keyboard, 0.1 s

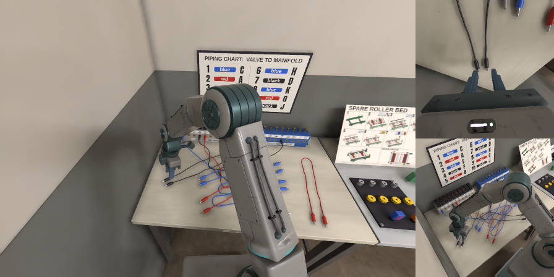R -170 630 476, -17 98 -10, 50 0 -87, 30. Base. Camera 706, 0 66 75, 100 0 0

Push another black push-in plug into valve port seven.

> s1
